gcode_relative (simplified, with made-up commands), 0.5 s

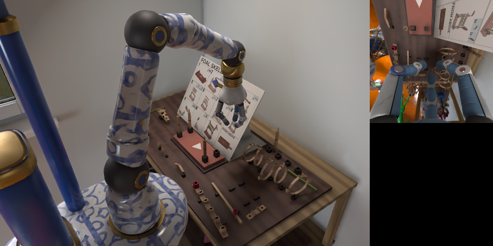R 492 47 243, 4 -1 -100, 82 -57 4, 24, tips 0 -20 146, 17 10 147, -17 10 147. Base. Camera -136 -531 833, 48 66 -57, 78 -62 -6

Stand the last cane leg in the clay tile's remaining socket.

G91 G1 X105.7 Y-43.5 Z-0.1 A0.4 B-1.0 C-5.7 S23.9
